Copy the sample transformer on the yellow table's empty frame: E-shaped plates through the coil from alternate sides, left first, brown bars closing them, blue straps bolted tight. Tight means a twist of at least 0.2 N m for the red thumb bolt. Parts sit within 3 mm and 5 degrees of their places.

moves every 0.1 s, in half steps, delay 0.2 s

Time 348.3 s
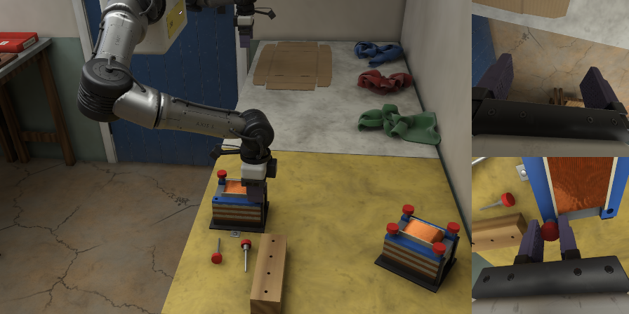C533 R505676477500600500539500592023e429599469 L504658703500600500487500401094e449627762

R500500500500616500500
R500500500500616500500
R500500500500616500500
R500500500500614500500
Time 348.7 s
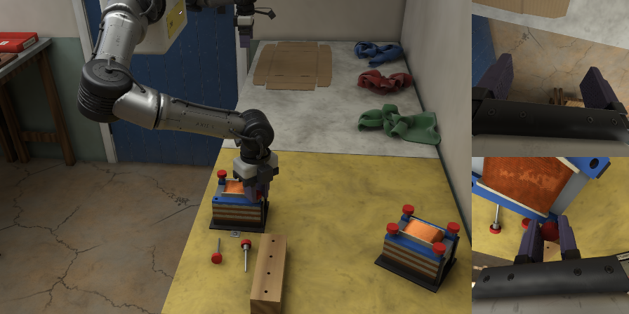C533 R505676477500600500594500534023e429600470 L504658703500600500487500401094e449627762

R500500500500614500500
R500500500500616500510
R500500500500616500507
R500500500500608500500
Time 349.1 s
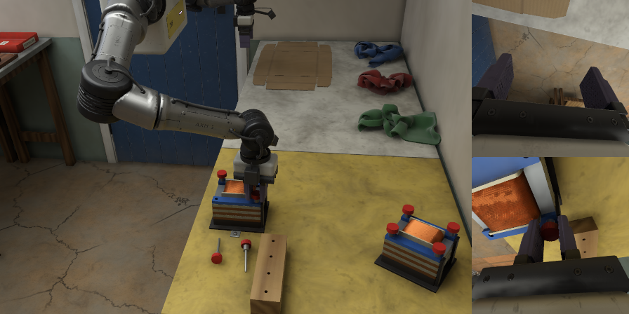C533 R505676477500600500589500455023e429600470 L504658703500600500487500401094e449627762

R500500500500570500500
R500500500500528500500
hold
hold
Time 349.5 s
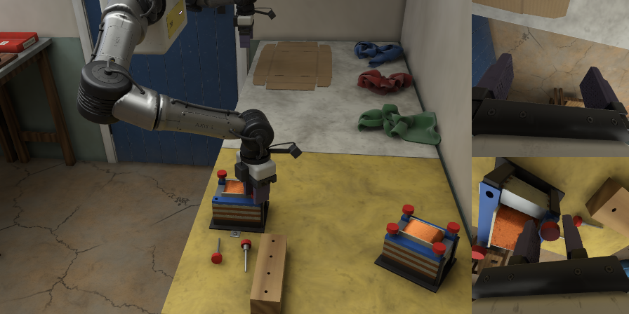C533 R505676477500600500546500411032e429601470 L504658703500600500487500401094e449627762

hold
hold
R500500500500454500500
R500500500500408500500
R500500500500386500500
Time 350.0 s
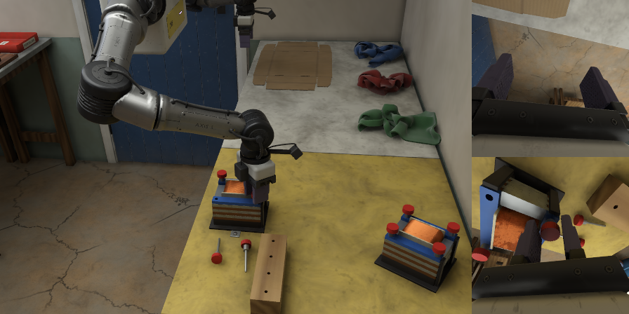C533 R505676477500600500548500412030e429601470 L504658703500600500487500401094e449627762

R500500500500386500500
R500500500500386500500
R500500500500386500500
R500500500500386500500
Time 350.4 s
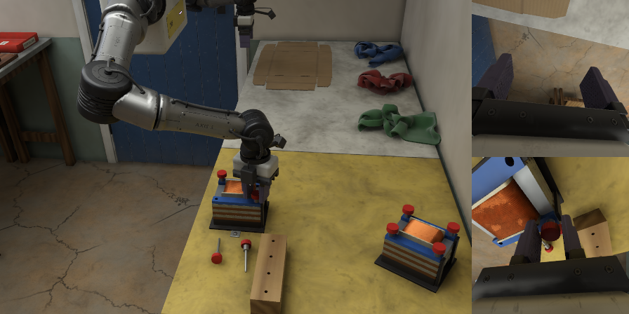C533 R505676477500600500596500473030e429600470 L504658703500600500487500401094e449627762

R500500500500386500500
R500500500500384500500
R500500500500384500500
R500500500500386500500
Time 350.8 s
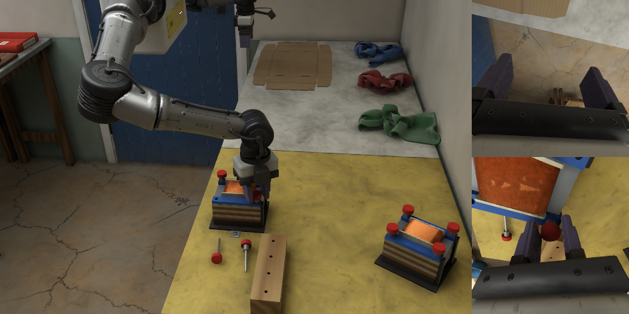C533 R505676477500600500586500552030e429600470 L504658703500600500487500401094e449627762

R500500500500386500500
R500500500500384500500e504492498
R500500500500386500500
R502498499500386500500
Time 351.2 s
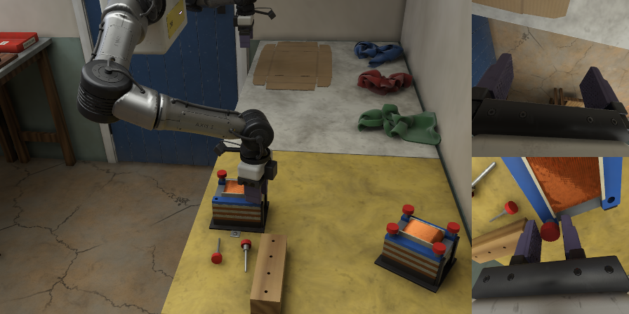C533 R505676477500600500520500598030e429600470 L504658703500600500487500401094e449628762

R500500500500384500500
R500500500500384500500
R500500500500386500500
R500500500500386500500
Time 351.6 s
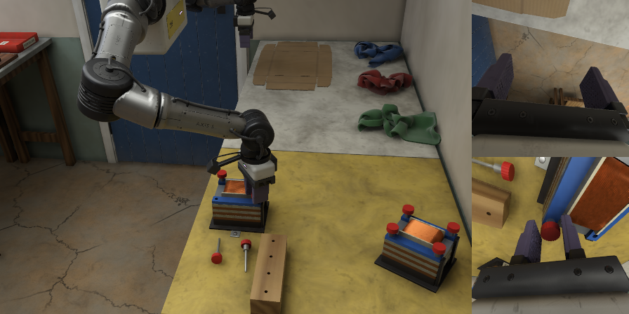C533 R505676477500600500442500581030e430599469 L504658703500600500487500401094e449628762

R500500500499386498500
R500500500499386498500
R500500500500386500500
R500500500500384500500
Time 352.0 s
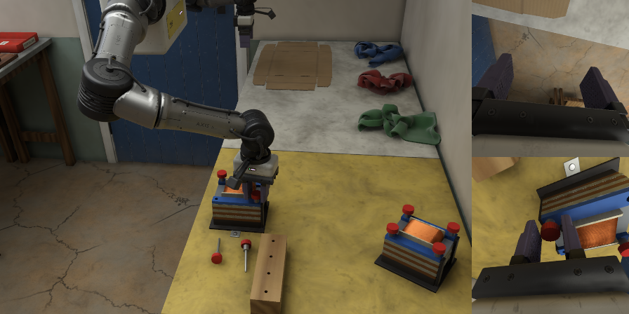C533 R505676477500600500401500514030e430599469 L504658703500600500487500401094e449628762

R500500500500384500500
R500500500500386500500
R500500500500386500500
R500500500500386500500
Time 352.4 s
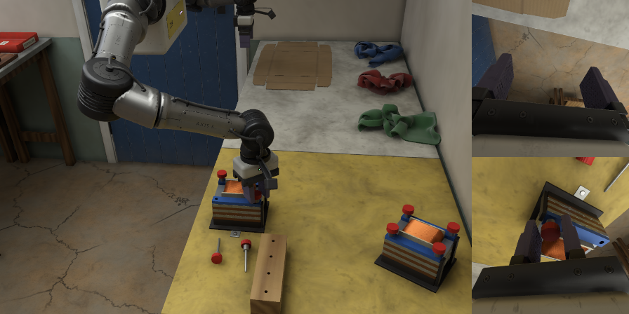C533 R505676477500600500423500437030e430599469 L504658703500600500487500401094e449628762

R500500500500392500500
R500500500500430500500
hold
hold
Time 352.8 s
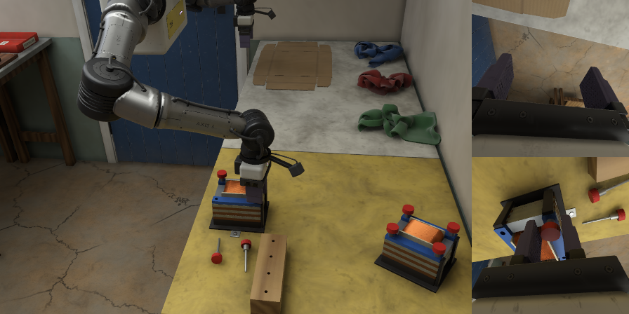C533 R505676477500600500489500401030e430599469 L504658703500600500487500401094e449628762

R500500500500500500470
hold
hold
hold
hold
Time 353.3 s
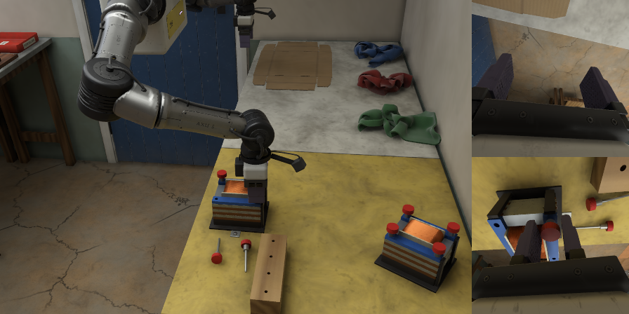C533 R505676477500600500494500400026e430599469 L504658703500600500487500401094e449628762

hold
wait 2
R500500500500546500500
R500500500500592500500
R500500500500614500500
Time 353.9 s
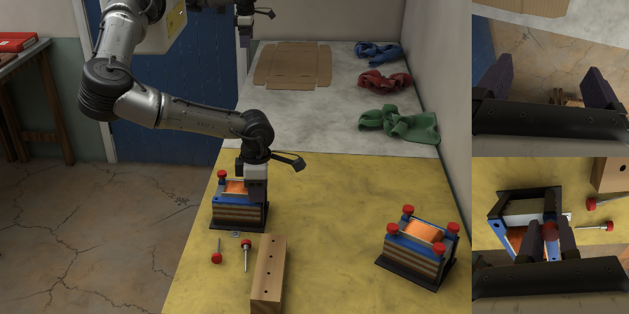C533 R505676477500600500492500400023e430599469 L504658703500600500487500401094e449628762

R500500500500614500500
R500500500500614500500
R500500500500614500500
R500500500500614500500
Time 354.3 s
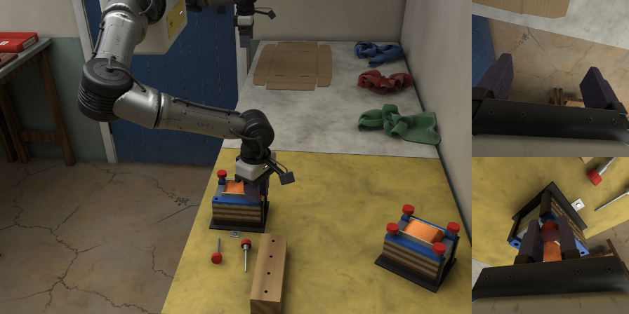C533 R505676477500600500423500436023e430599469 L504658703500600500487500401094e449628762

R500500500500616500500
R501500502500616500500
R501500502500614500500
R501500502500614500500e502494499
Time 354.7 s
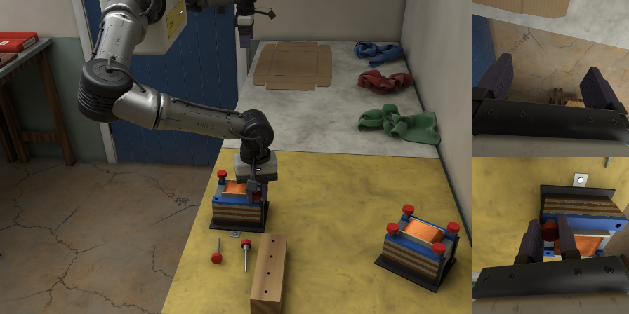C533 R505676477500600500401500513023e429600469 L504658703500600500487500401094e449628762

R501500502500616500500
R501500502500616500500
R501500502500614500500
R501500502500614500500
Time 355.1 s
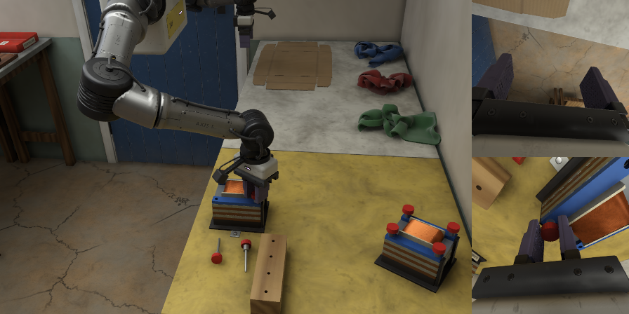C533 R505676477500600500442500582023e430599469 L504658703500600500487500401094e449627762

R500500500500616500500
R500500500500616500500
R500500500500616500500
R502500499500614500500
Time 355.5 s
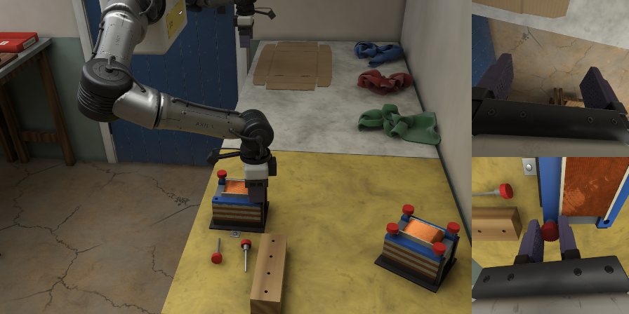C533 R505676477500600500520500598023e429599469 L504658703500600500487500401094e449627762

R502500499500614500500
R500500500500616500500
R500500500500616500500
R500500500500614500500
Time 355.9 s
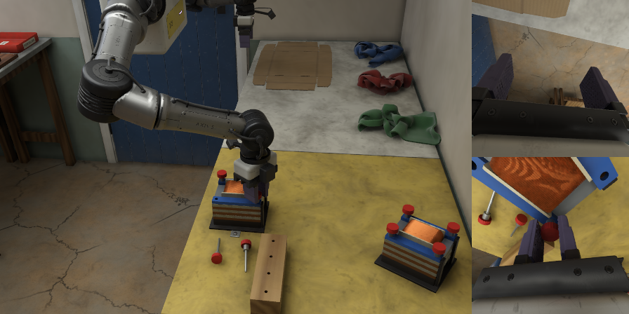C533 R505676477500600500585500552023e429600470 L504658703500600500487500401094e449627762

R500500500500614500500
R500500500500616500500
R500500500500616500510
R500500500500614500507
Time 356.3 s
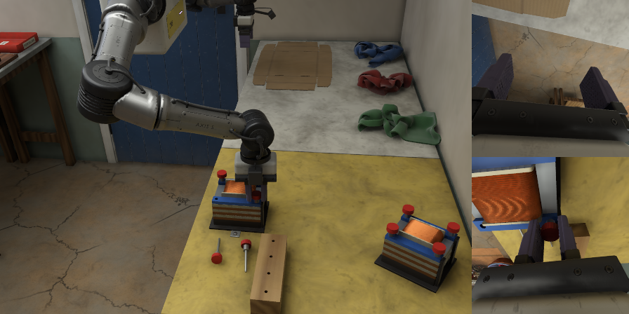C533 R505676477500600500596500473023e429600470 L504658703500600500487500401094e449627762

R500500500500606500500
R500500500500570500500
hold
hold
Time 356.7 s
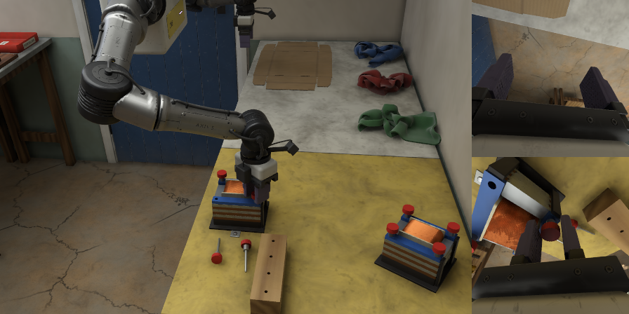C533 R505676477500600500551500414030e429601470 L504658703500600500487500401094e449627762

R500500500500500500500
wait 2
R500500500500454500500
R500500500500408500500
R500500500500386500500
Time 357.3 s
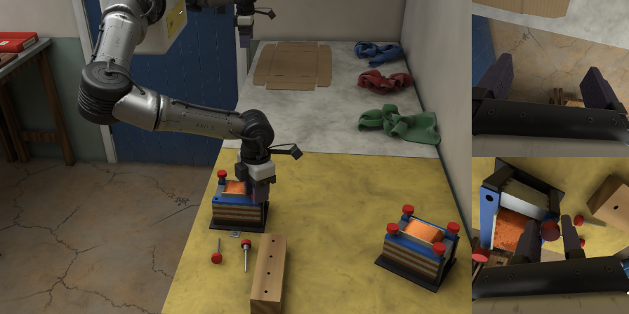C533 R505676477500600500548500412030e429601470 L504658703500600500487500401094e449627762

R500500500500386500500
R500500500500386500500
R500500500500384500500
R500500500500384500500
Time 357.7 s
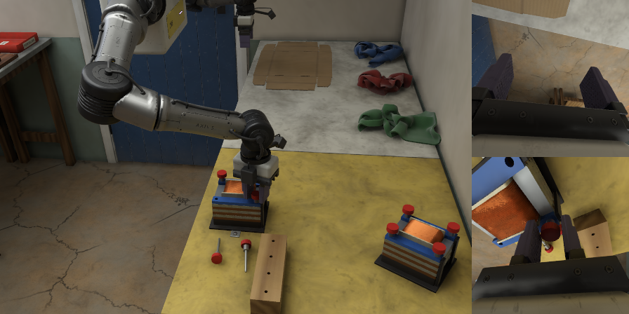C533 R505676477500600500596500473030e429601470 L504658703500600500487500401094e449627762

R500500500500386500500
R500500500500386500500e504490498
R500500500500386500500
R499500498500386500500
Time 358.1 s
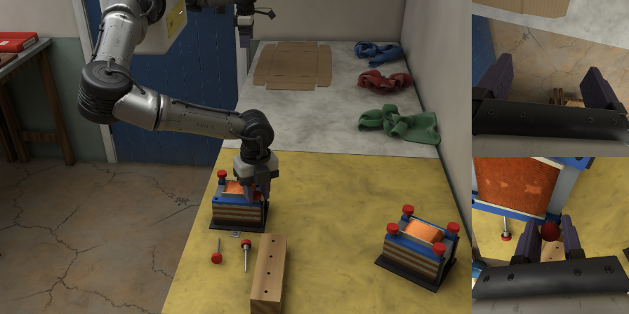C533 R505676477500600500585500552030e429600470 L504658703500600500487500401094e449627762

R499500498500386500500
R500500500500386500500
R500500500500384500500
R500500500500384500500
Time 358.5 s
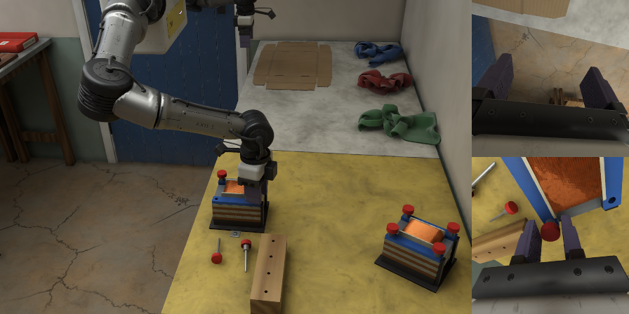C533 R505676477500600500521500598030e430599469 L504658703500600500487500401094e449627762

R500500500500386500500
R500500500500386500500
R500500500500384500500
R500500500500386500500
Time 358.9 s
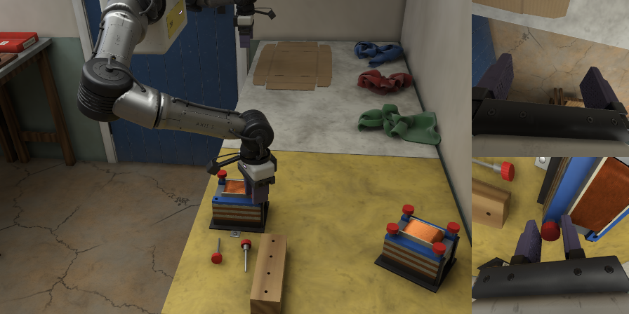C533 R505676477500600500442500582030e430599469 L504658703500600500487500401094e449627762

R500500500500386500500
R500500500500384500500
R500500500499384498500
R500500500499386498500
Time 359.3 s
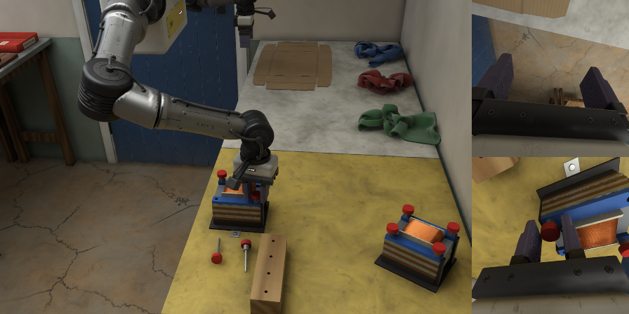C533 R505676477500600500401500514030e430599469 L504658703500600500487500401094e449627762

R500500500500386500500
R500500500500384500500
R500500500500386500500
R500498500500386500500
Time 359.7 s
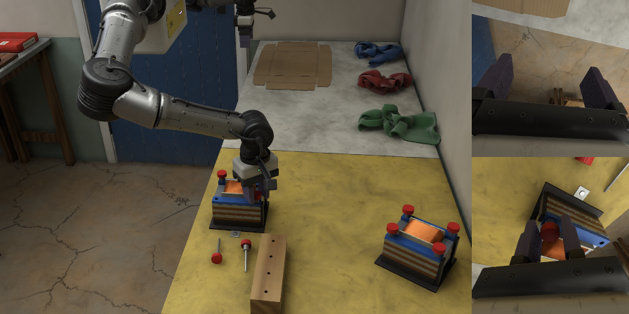C533 R505676477500600500422500437030e430599469 L504658703500600500487500401094e449627762

R500500500500392500500
R500500500500430500500
R500500500500472500500
hold
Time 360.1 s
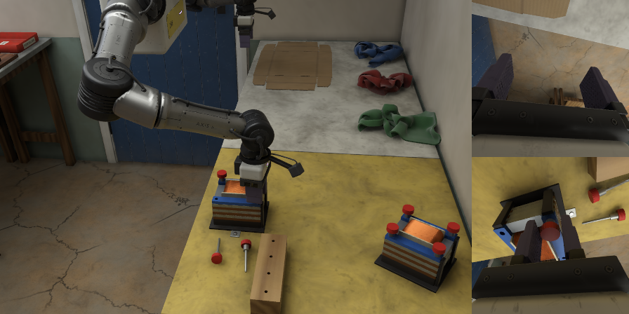C533 R505676477500600500489500401030e430599469 L504658703500600500487500401094e449627762

R500500500500500500470
hold
hold
hold
hold
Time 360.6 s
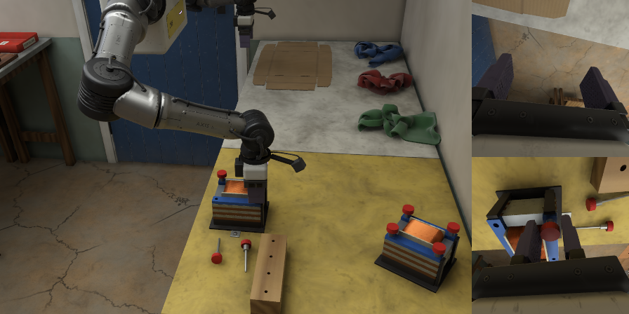C533 R505676477500600500494500400030e430599469 L504658703500600500487500401094e449627762

hold
hold
hold
R500500500500542500500
R500500500500582500500
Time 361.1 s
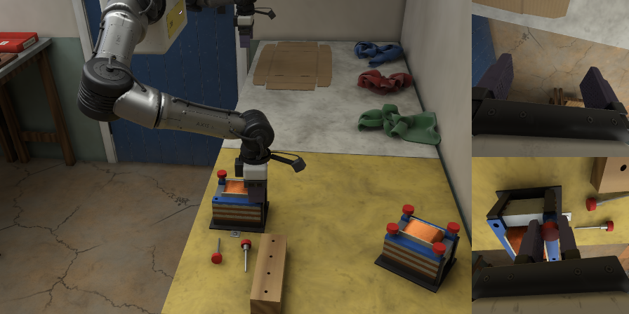C533 R505676477500600500494500400023e430599469 L504658703500600500487500401094e449627762

R500500500500602500500
R500500500500604500500
R500500500500604500500
R500500500500604500500
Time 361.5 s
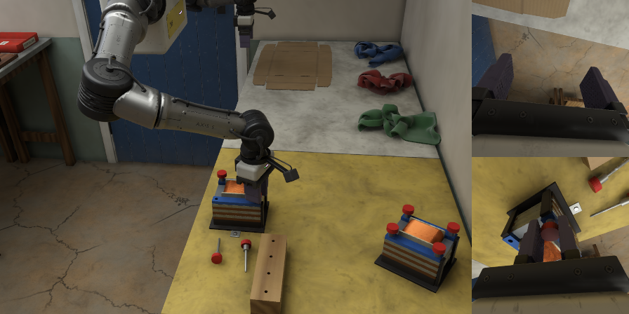C533 R505676477500600500435500424023e430599469 L504658703500600500487500401094e449627762

R500500500500604500500
R500500500500604500500
R500500500500604500500
R500500500500604500500
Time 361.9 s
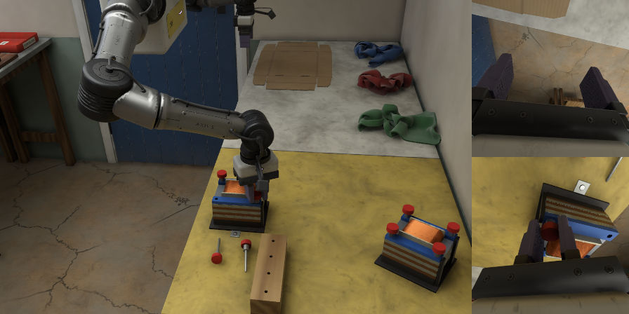C533 R505676477500600500401500488023e429599470 L504658703500600500487500401094e449627762

R500500500500604500500
R500500500500604500500e502496499
R500500500500604500500
R500500500500604500500
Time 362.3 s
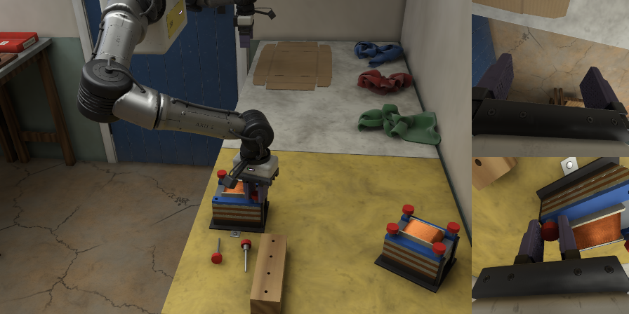C533 R505676477500600500419500559023e429599470 L504658703500600500487500401094e449627762

R500500500500604500500
R500500500500604500500
R500500500500604500500
R500500500500604500500
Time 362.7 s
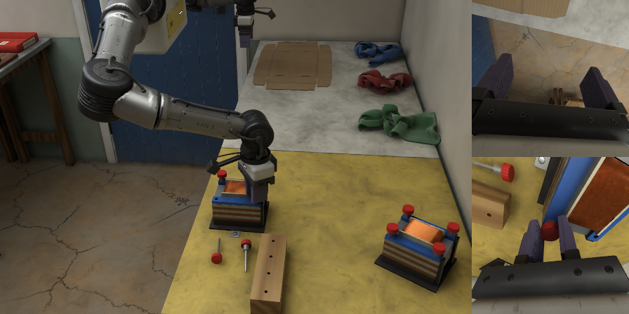C533 R505676477500600500479500598023e430600470 L504658703500600500487500401094e449627762

R500500500500596500500
R500500500500588500500
R500500500500582500500
R500500500500582500500
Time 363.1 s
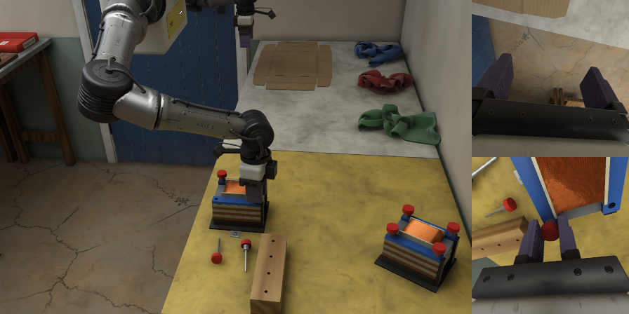C533 R505676477500600500545500589023e429600470 L504658703500600500487500401094e449627762

R500500500500582500500
R500500500500582500500
R500500500500584500500
R500500500500584500500
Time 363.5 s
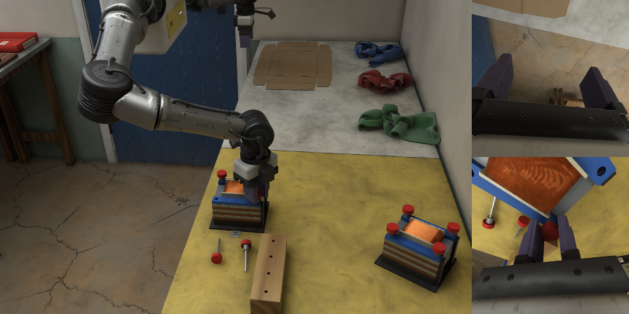C533 R505676477500600500586500552023e429600470 L504658703500600500487500401094e449627762

R500500500500582500500
R500500500500582500500
R500500500500582500500
R500500500500582500500
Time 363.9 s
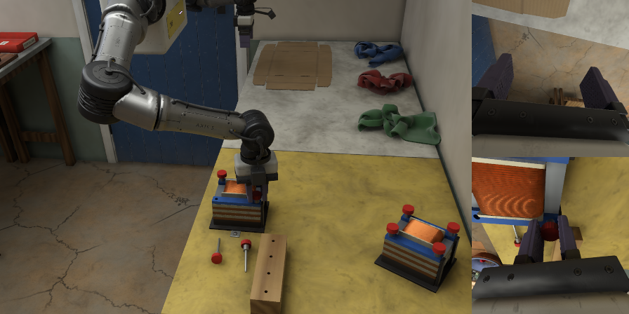C533 R505676477500600500600500496024e429601470 L504658703500600500487500401094e449627762

R500500500500582500500e502494499
R500500500500576500500
R500500500500552500500
hold
